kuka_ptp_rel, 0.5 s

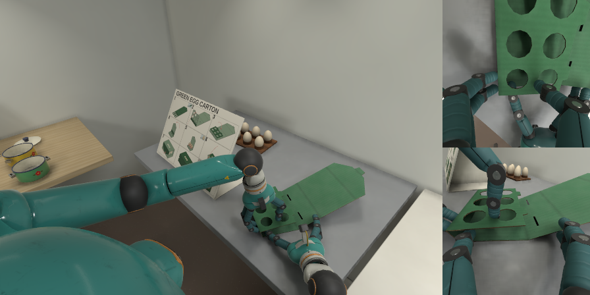R joints 12 25 -9 110 38 -31 67, 532 -181 24, 85 43 -31, 50 -86 15, 126, tips 0 -75 146, 12 74 147, -12 74 146. L joints 75 8 -47 71 -131 90 8, 514 -107 39, 14 -19 -97, 55 -80 23, 56, tips 0 37 145, 12 -36 147, -12 -36 146. Torso joints 461. Base. Camera -14 -229 644, 76 36 -54, 40 -92 -6

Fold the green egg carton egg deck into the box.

L: PTP_REL {A1 2.88, A2 -2.87, A3 -0.10, A4 -7.00, A5 0.44, A6 -1.63, A7 -1.74}
L: GRIP(56.0)
